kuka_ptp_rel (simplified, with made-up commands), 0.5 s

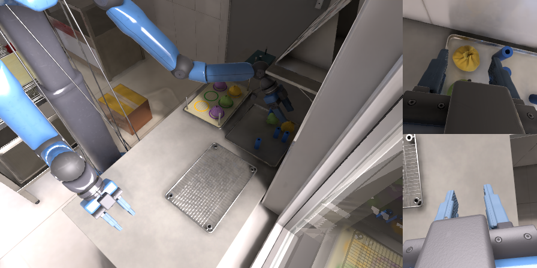R joints 7 -2 131 4 -94 -5, 500 -248 146, 57 1 -82, 0 -100 -1, 42. L joints 28 33 65 23 -59 -32, 725 469 91, 71 0 -71, 0 -100 0, 64. Torso joints 736. Base. Camera 821 -302 848, -35 50 -79, 82 57 -1

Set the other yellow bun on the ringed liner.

R: PTP_REL {A1 0.07, A2 -0.10, A3 0.14, A4 0.05, A5 0.00, A6 -0.04}
L: PTP_REL {A1 -1.18, A2 6.48, A3 -20.58, A4 3.39, A5 13.54, A6 -5.77}
L: GRIP(60.8)
